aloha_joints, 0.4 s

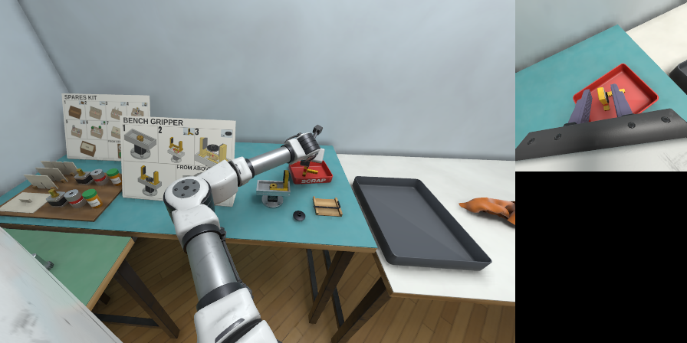R joints -63 93 89 92 122 53 -49, 935 186 942, 75 11 -65, 15 -99 0, 36. Torso joints 583. Base. Camera 246 41 1388, 70 38 -61, 48 -88 0
[-1.098, 1.619, 1.557, 1.601, 2.131, 0.931, -0.855, 0.32, 0.583, 0.000, 0.000, 0.000]

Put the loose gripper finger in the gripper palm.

[-1.098, 1.617, 1.568, 1.602, 2.138, 0.922, -0.863, 0.32, 0.606, 0.000, 0.000, 0.000]
